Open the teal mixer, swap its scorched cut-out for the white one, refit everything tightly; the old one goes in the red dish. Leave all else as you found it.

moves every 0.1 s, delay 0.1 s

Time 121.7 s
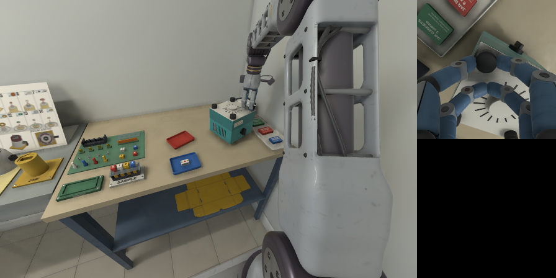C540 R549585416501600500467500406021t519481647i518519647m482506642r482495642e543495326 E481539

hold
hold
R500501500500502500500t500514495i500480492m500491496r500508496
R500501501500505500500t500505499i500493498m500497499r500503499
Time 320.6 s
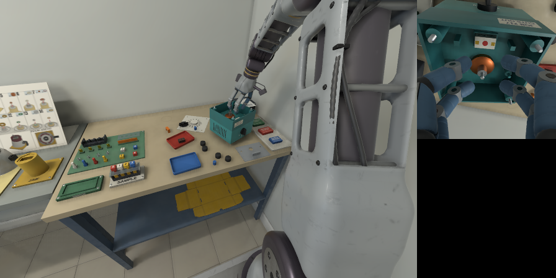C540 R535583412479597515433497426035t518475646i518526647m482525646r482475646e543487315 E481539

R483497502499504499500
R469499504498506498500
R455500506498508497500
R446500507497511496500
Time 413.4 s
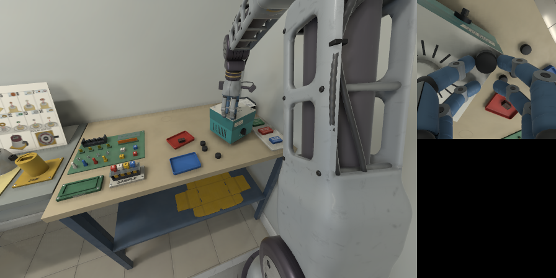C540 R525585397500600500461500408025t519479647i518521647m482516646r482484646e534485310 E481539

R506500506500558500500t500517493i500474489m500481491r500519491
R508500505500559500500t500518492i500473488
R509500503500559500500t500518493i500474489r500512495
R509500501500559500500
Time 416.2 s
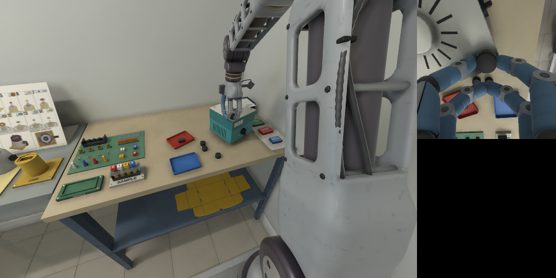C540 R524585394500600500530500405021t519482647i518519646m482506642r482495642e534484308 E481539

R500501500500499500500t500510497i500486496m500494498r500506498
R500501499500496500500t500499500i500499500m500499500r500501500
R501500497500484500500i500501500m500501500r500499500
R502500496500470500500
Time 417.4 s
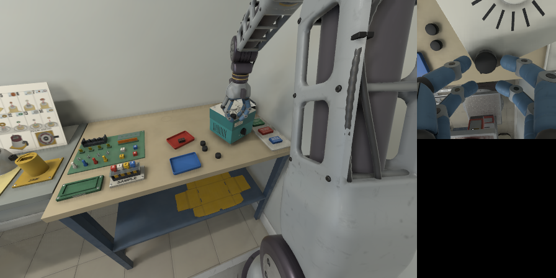C540 R530586391500600500594500535035t519474647i518525646m482521646r482479646e536482305 E481539

R506501507500441500500
R505500508500441500500
R504500509500440500500
R502500509500440500500
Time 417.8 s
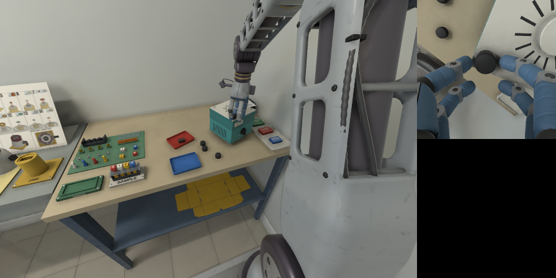C540 R533586394500600500532500595032t519476646i518524646m482523646r482476647e537483307 E481539

R499500509500441500500
R497500509500441500500
R496500508500440500500
R494500507500440500500
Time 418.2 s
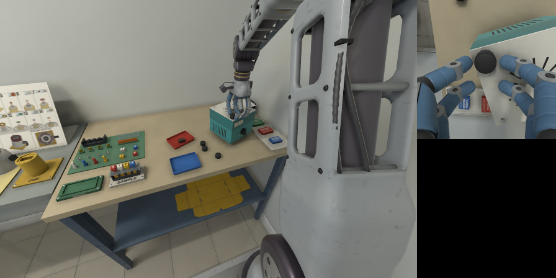C540 R532586398500600500448500585032t519476646i518524646m482524646r482476647e537485310 E481539

R493500505500441500500
R492500504500441500500
R491500502501441500500
R490500500501442500500
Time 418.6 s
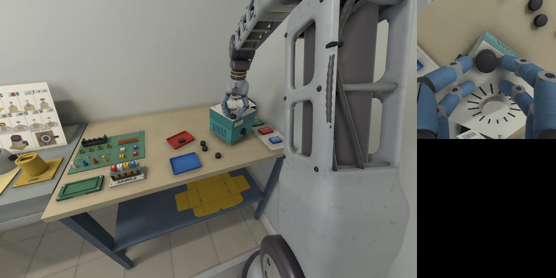C540 R529586400500600500401500514032t519476646i518524646m482524646r482476647e536486313 E481539

R492499498500450500500
R495500498500462500500
R498500499500479500500
R499500499500492500500
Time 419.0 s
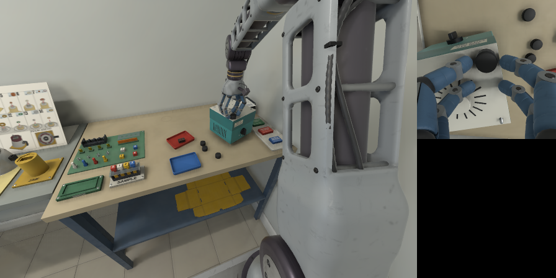C540 R526586400500600500413500450032t519476646i518524646m482524646r482476647e535486312 E481539

hold
hold
R500500500500502500500t500501500i500499500m500499500r500502500
R500500500500503500500t500505500i500495500m500495500r500505500
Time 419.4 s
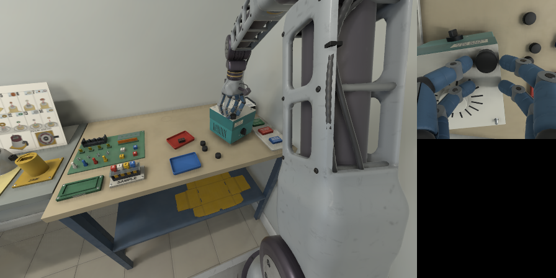C540 R526586399500600500415500447032t519476646i518524646m482524646r482476647e535486312 E481539

R501500500500503500500t500508500
R501500500500505500500t500504500i500495500m500495500r500505500
R502500501500516500500t500499500i500499500m500495500r500505500
R504500502500529500500t500501500m500498500r500502500
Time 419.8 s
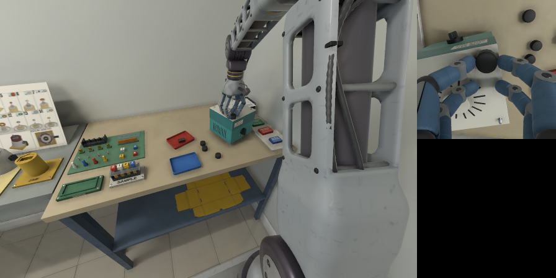C540 R526586400500600500411500454025t519480647i518521647m482518646r482482647e535486312 E481539

R507501501500541500500t500509497i500491497m500492497r500508497
R508500500500549500500t500516495i500481493m500484493r500516493
R508500499500552500500t500519492i500475489m500479490r500521490
R507500498500552500500i500475489
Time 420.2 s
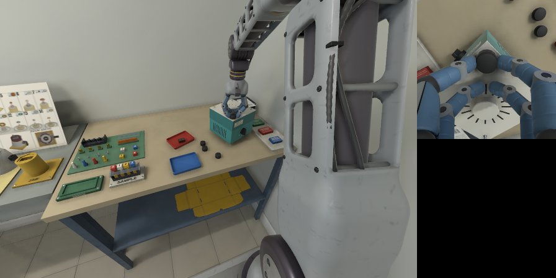C540 R529586400500600500401500516022t519482647i518520646m482507642r482493642e536486312 E481539

R507500496500552500500t500519492i500474489r500512494
R506500495500553500500m500488495
R505500494500553500500
R504500493500553500500
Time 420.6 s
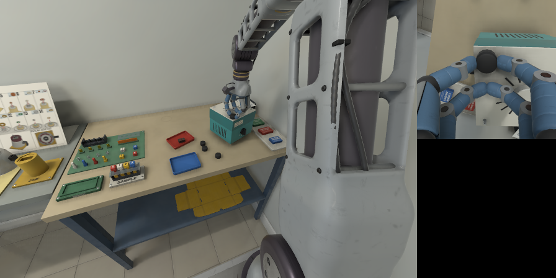C540 R532586398500600500441500581021t518482646i518519646m482506642r482495642e537485311 E481539

R502500492500553500500
R501500492500553500500
R499500492500553500500
R498500492500553500500
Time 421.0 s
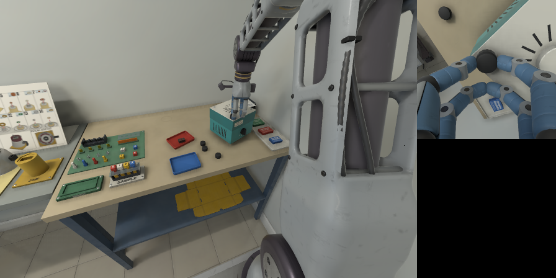C540 R533586395500600500515500599021t518482646i518519646m482505642r482494642e537484308 E481539

R496500493500552500500
R495500494500551500500
R496500495500544500500
R496500497500535500500
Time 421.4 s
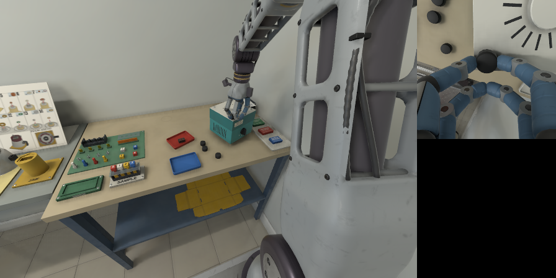C540 R531586392500600500579500561021t518482646i518519646m482505642r482494642e537482306 E481539

R496500498500531500500
R496500498500530500500
R496500499500530500500
R496500499500529500500
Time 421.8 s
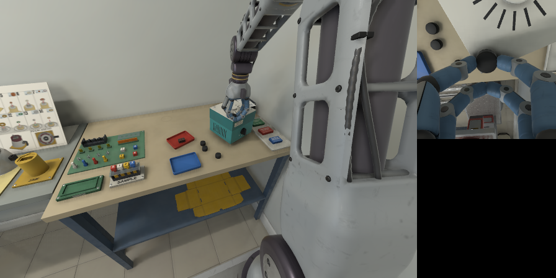C540 R529586391500600500598500520021t518482646i518519646m482505642r482494642e536482305 E481539

R497500499500522500500
R501500500500493500500
hold
hold
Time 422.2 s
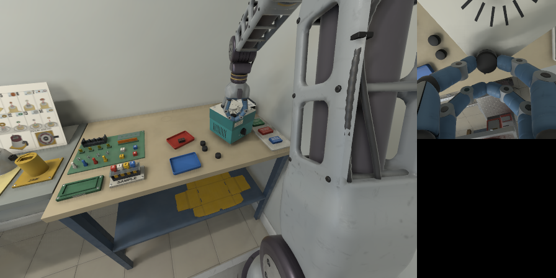C540 R529586391500600500600500509021t519482646i518519646m482505642r482494642e536482305 E481539

hold
hold
R499500500500507500500
R498500500500512500500
R499500500500509500500
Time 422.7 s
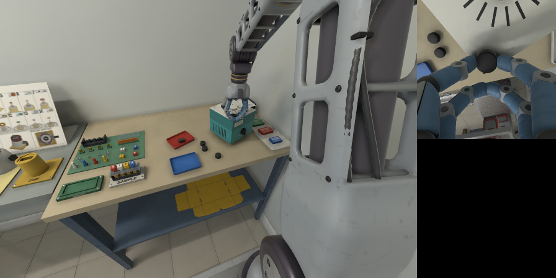C540 R529586391500600500600500506021t519482646i518519646m482505642r482494642e536482305 E481539

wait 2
Rt500514495i499480493m500491496r500509496
Rt500505499i500493498m500497499r500503499
Rt500499500i500501500m500501500r500499500
hold
Rm500501500
Rt500500499i500501500r500499500
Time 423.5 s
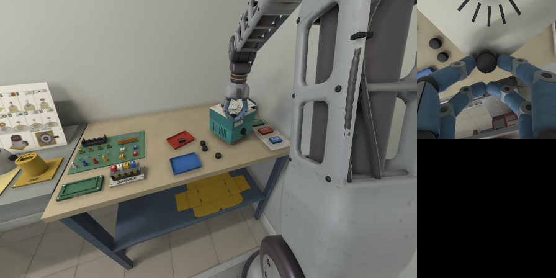C540 R528586391500600500600500498025t518480647i518521647m482507643r482492643e536482305 E481539

Rt500498500i500503500m500503500r500498500
Rt500493500i500507500m500510502r500489502
Rt500491500i500508500m500517503r500484503
R500497500t500499500i500501500m500510503r500490503
R500489500t500499500i500501500m500509502r500491502
R500483500500499500500t500497500i500503500m500508501r500492501
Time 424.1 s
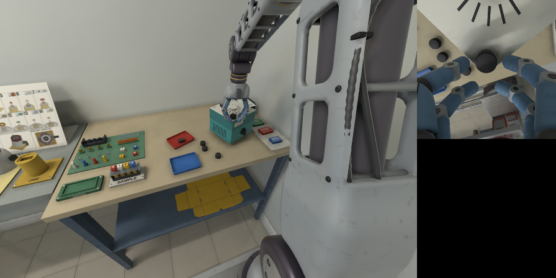C540 R528585391500600500600500498039t518472647i518528647m482520645r482480645e536482305 E481539

R499485500500498500500t500494500i500506500m500510501r500490501
R495490499500496500500i500504500
R484495494500491500500m500504500
R470499490500485500500
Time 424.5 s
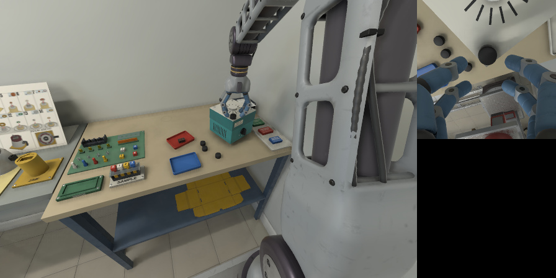C540 R527579391500600500600500501047t518469647i518531647m482530647r482470647e536481302 E481539

R456502485500480500500
R449507482500477500500
R452521483500477500500
R462537487499479500500
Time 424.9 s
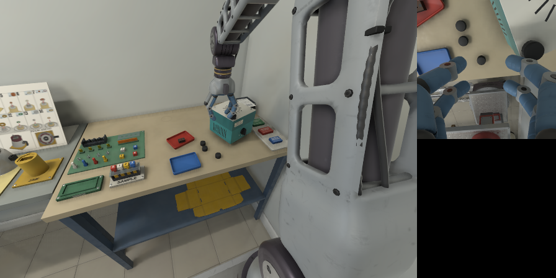C540 R510580385500600500596500528047t518468647i518532647m482531647r482469647e530480299 E481539

R477550492499482500500
R490556497500487501500
R498556499500493501500
R500548499500496500500
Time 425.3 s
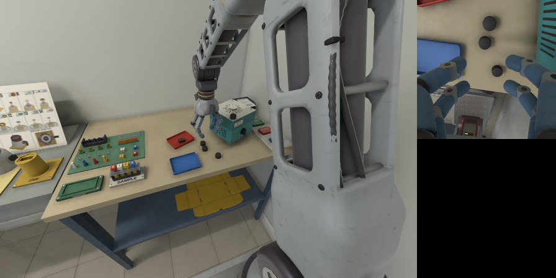C540 R499600381501600500585500553047t518468647i518532647m482531647r482469647e524484306 E481539

R500534500
R500519500
R500507500
R500502500
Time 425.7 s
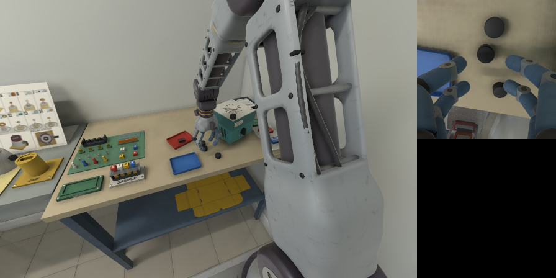C540 R499615381501600499583500556047t518468647i518532647m482531647r482469647e521489314 E481539

hold
hold
R500506499t500503500i500497500m500498500r500503500
R500512499501500501500t500505500i500495500m500495500r500505500
R500515499t500505500i500495500r500505500
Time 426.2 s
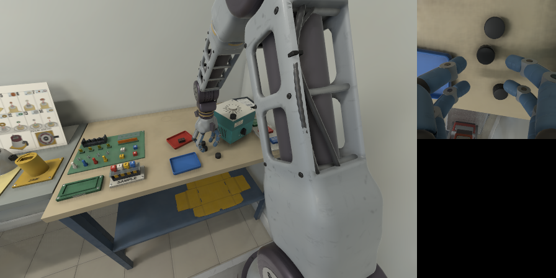C540 R499617381501600500583500556046t518469647i518531647m482531647r482469647e521489315 E481539

R501513500i500496499m500496499r500504499
R501511500t500508498i500488497m500488497r500512497
R500507500t500502500i500497500m500497500r500503500
R500504500t500499500i500501501m500502501r500498501
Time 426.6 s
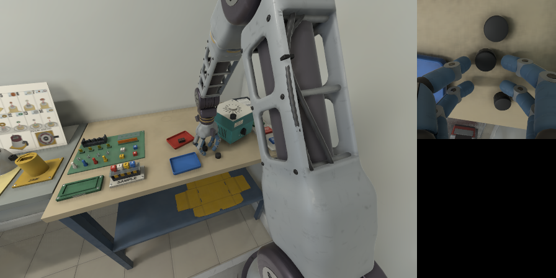C540 R499623381500600500583500556033t518475646i518524646m482524646r482476646e520491318 E481539

hold
R500500500
hold
Rt500501500i500498500m500498500r500502500
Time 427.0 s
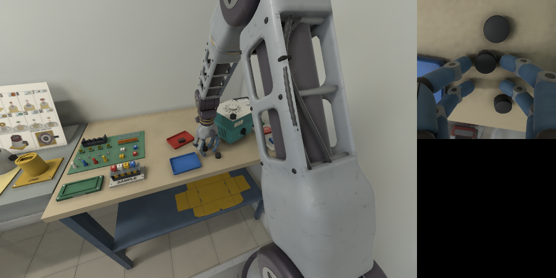C540 R499624381500600500583500556034t518474646i518525647m482525646r482475647e520492318 E481539

Rt500505500i500495500m500495500r500506500
Rt500508500i500491500m500491500r500509500
Rt500510500i500495500m500495500r500505500
Rt500499500i500499500m500495500r500505500
Rt500502499i500494498m500497499r500504499
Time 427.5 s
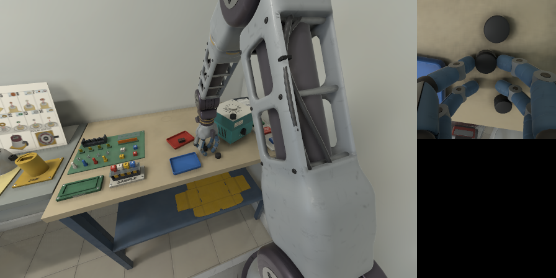C540 R499624381500600500583500556024t518480647i518520647m482519647r482482647e520492318 E481539

Rt500509496i500483494m500488495r500513495
Rt500517494i500476490m500480491r500520491
Rt500519493i500475489m500480491r500520490
Ri500475489r500513494
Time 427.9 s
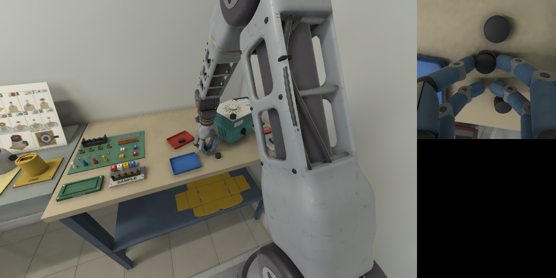C540 R499624381500600500583500556022t518480646i518518646m482507642r482494642e520492318 E481539

Rt500513495i500481493m500495498r500505498
Rt500508497i500488496m500501501r500499501
hold
Ri500487496
R500501500
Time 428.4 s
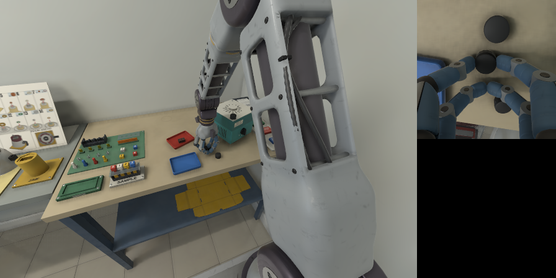C540 R499624381500600500583500556022t518480646i518519647m482507643r482493643e520492318 E481539

hold
hold
R500491499
R500479499500497500500
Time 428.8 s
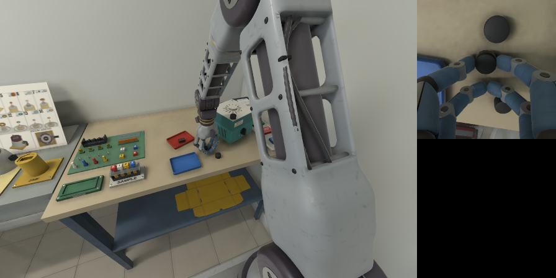C540 R499624381500600500583500556023t518480646i518519647m482508643r482493643e520492318 E481539

R500462500500483500500
R500450501500468500500
R500442503500456500500t500510497i500486495m500498499r500502499
R500442506500449499500t500512496i500483494m500496498r500505498
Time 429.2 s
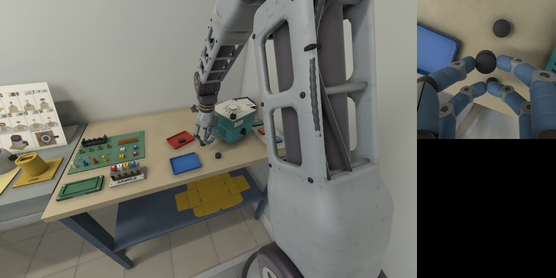C540 R499606381499600501561500579023t518480646i518519647m482507643r482493643e523486310 E481539

R501442510500446499500t500513495i500481492m500493497r500507496
R501445514499446500500t500515494i500478491m500491496r500509495
R501458520499446500500t500516494i500476490m500489495r500510495
R501472524500446500500t500518493i500474489m500488494r500512494
